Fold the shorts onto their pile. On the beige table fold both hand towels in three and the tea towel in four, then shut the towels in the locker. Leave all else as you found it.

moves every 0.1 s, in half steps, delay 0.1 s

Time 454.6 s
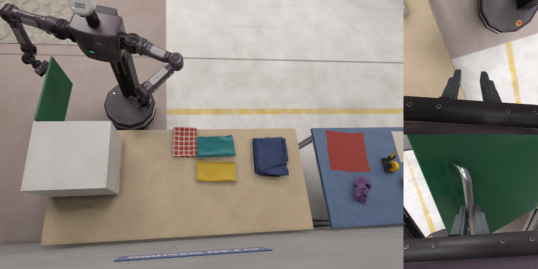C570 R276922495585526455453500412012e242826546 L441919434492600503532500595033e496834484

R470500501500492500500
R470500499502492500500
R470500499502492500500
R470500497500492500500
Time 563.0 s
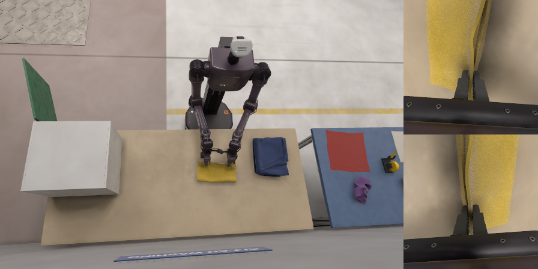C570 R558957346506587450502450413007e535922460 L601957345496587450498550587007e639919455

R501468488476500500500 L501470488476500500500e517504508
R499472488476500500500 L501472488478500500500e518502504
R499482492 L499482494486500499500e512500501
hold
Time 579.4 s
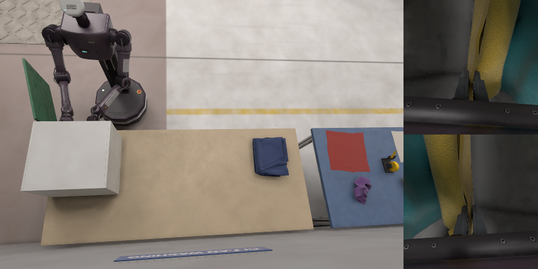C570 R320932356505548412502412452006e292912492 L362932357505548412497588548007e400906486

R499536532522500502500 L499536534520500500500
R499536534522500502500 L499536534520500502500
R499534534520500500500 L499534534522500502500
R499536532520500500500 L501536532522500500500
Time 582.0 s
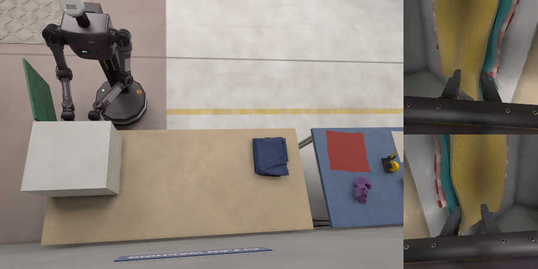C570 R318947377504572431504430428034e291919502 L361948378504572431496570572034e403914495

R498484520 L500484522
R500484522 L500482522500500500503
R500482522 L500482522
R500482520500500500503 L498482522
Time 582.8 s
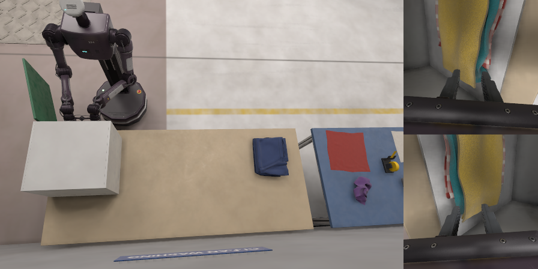C570 R318940386504572431504431428037e289921508 L360941387504572431496569572037e408916499

R500480520 L500480520500500500503
R500478518 L500480520
R500480518 L500480518
R501488512 L501488512
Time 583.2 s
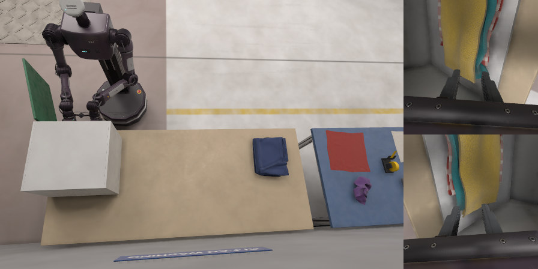C570 R318936389504572431504431428037e287922510 L360937391504572431496569572037e411916499

L500494504500500500503
hold
hold
hold
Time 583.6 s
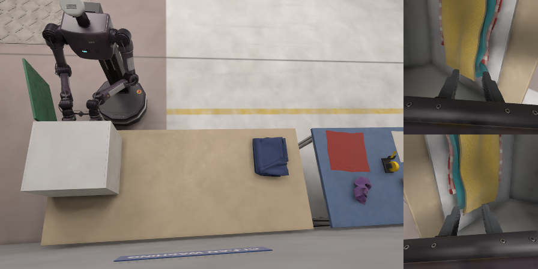C570 R318935391504572431504431428037e287922511 L360935392504572431496569572040e411916499

hold
B497502500
B489507500
B477514501
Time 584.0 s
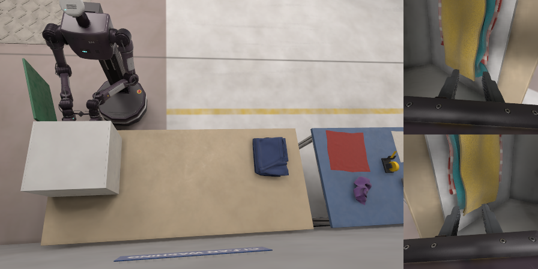C570 R318935391504572431504431428037e287922511 L360935393504572431496569572040e412916500

B465520501
B456525502
B451529502
B448531502
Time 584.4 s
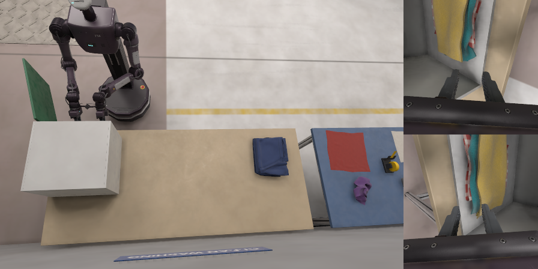C570 R328935408504572431505431428037e295922525 L371935410504572431496569572040e420916514

B449530501
B453527501
B461523501
B469518501
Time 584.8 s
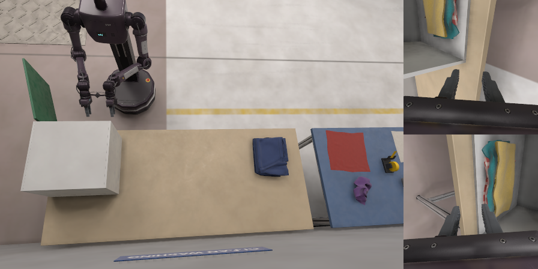C570 R341935430504572431505430428037e308922547 L384935432504572431496569572040e433916536

B480512501
hold
hold
hold
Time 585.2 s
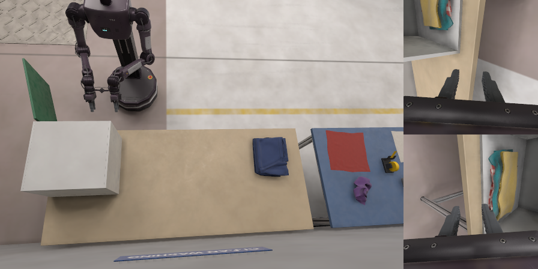C570 R346935437505572431505430428037e314922556 L389935439504572431495569572040e438916546

hold
hold
hold
hold
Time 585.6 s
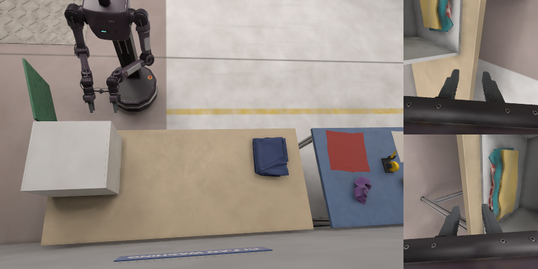C570 R345935436505572431505431428037e313922556 L388935438505572431496569572040e438916545

hold
hold
hold
hold
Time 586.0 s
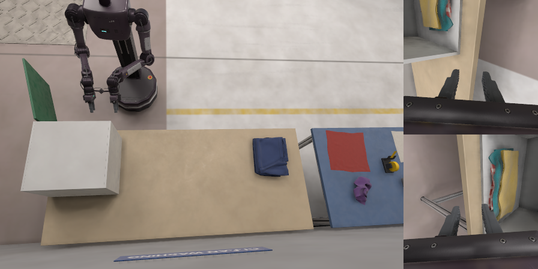C570 R345935436505572431505431428037e313922556 L388935438505572431496569572040e438916546

R500490504e502490496 L500490504e496492498
R500476504e502476496 L500476504e496476498
R500460502e504462496 L502460502e496462498
R500450502e503456494 L502450502e496456496
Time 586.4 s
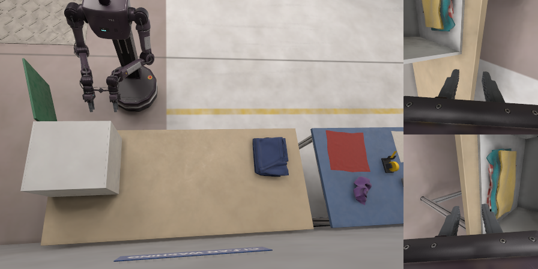C570 R345931436505572431505431428037e313920556 L388932438505572431496569572040e438914546

R500444502e503456492 L500446502e495456494
R500450502e503458494 L500452502e496458496
R502460502e504458496 L500460502e494460499
R502462502e502458496 L500460502e494460501
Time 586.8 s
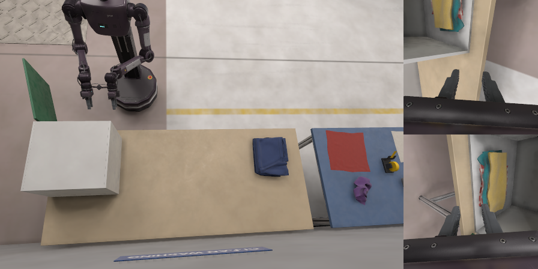C570 R345921436505572431505431428037e313911555 L388921438505572431496569572040e438904545

R500458502e502458496 L500456504e496458498
R500458504e504458498 L502458504e496460498
R500462504e504460498 L502464502e494460501
R500472502e502460500 L500472502e494462503
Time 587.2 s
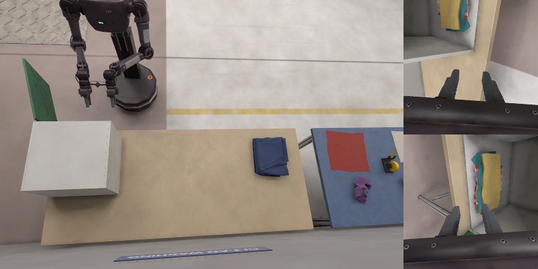C570 R345912436505572431505431428037e313902556 L388912438505572431496569572040e438895545

R500486502e502476498 Le494478503
hold
R500500502 L500498502
hold
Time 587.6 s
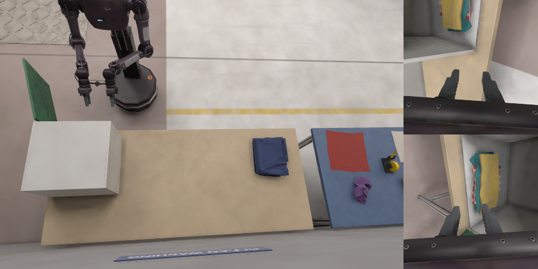C570 R345910436505572431505431428037e313897556 L388910438505572431496569572040e438890546

hold
R478488524496500500500 L520496516
R456480546490500499496 L537496529
R447478555488500499500 L544498536
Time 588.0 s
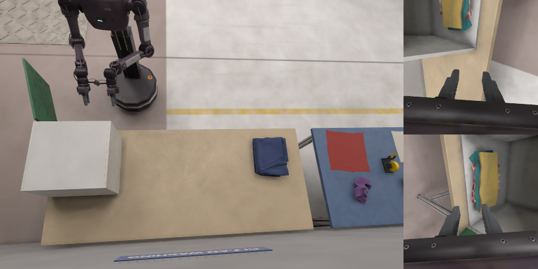C570 R342909439505571429505429429037e312897558 L391910440505572431495569572040e439891547

R447480555488500499493 L542498536
R447482551490500499500 L543498532
R448484549490500499500 L543500530
R448484549490502501500 L541500530
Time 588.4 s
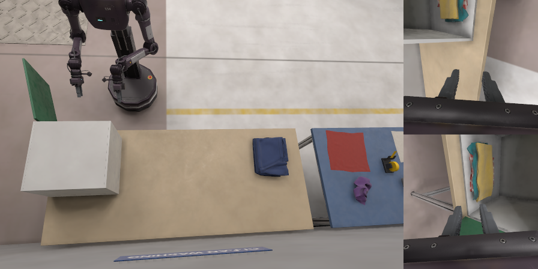C570 R330904451506564423504423436030e310900574 L400909447504572431496569572040e446894555

R447484551490502501495e526502562 L541500532
R447482553490500499500e542500558 L539498532
R449482553488500499497e541496552 L539498532
R447484551488500499500 L539498532
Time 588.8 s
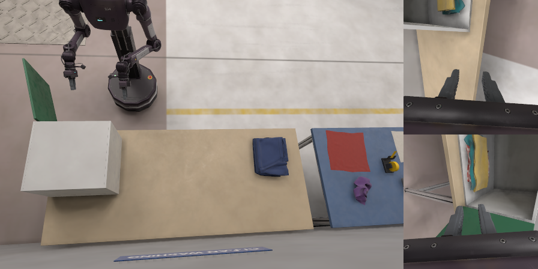C570 R318901462505558419504418442022e316901589 L408910454504572431495569572040e451896564

R446486549490500499497 L539500532
R445486551490500499500 L539500530
R445486551490500499500 L537500531
R447488551490500499500 L537498533
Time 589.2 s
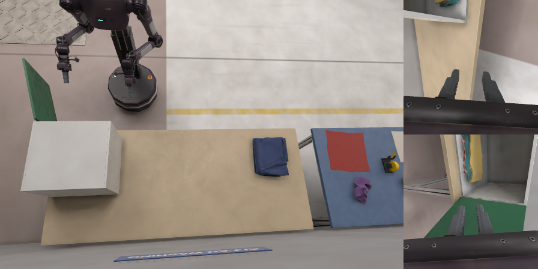C570 R306898472506551414503414449019e321899599 L417910461504572431496569572040e454897574

R447488551490500499495 L537498533
R447488553490498499500 L537498535
R447486553490494499497 L538498537
R445486553492492499500 L542500538
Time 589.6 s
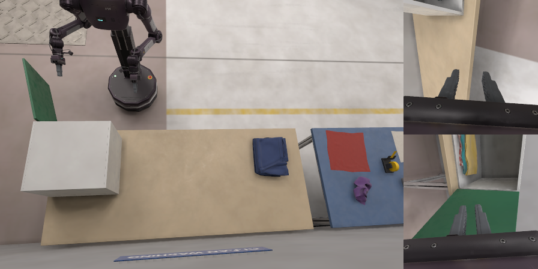C570 R294895484507544410503410456011e318896608 L425909468504572431496569572040e452898585

R443488554492492499500 L544500538
R441488552492492499500e475484529 L544498540e435502560
R441488552492492499497 L546498540e421500556
R443488552490492499500 L544500540e420496546
